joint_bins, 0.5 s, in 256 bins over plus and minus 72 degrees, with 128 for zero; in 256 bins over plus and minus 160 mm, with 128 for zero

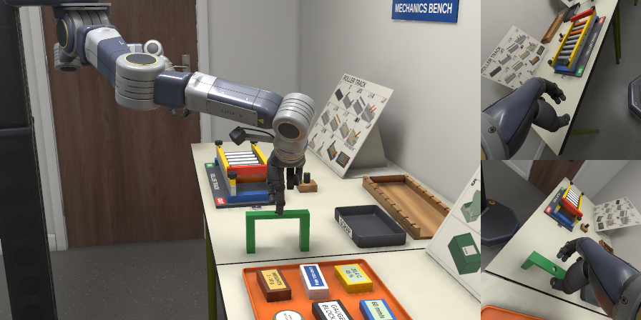R joints 70 74 -88 33 114 -93 -114, 425 -534 110, 0 1 -100, 27 96 1, 44, tips 15 17 124, 23 77 125, 7 76 126, -10 40 66, -21 39 59. L joints 92 68 -95 105 91 -62 -41, 400 299 153, -1 0 -100, -64 77 0, 30, tips 15 -25 124, 24 -69 125, 7 -69 125, -10 -40 66, -22 -39 59. Torso joints 657. Base. Camera 16 -1517 511, 30 91 -28, 95 -32 -2

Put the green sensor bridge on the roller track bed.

127 124 128 126 126 131 125 74 128 135 128 128 122 128 128 119 128 128 128 128 128 128 128 128 128 128 128 128 128 128 79 128 128 128 128 128 128 128 128 128 128 128 128 128 128 128 128 128 128 128
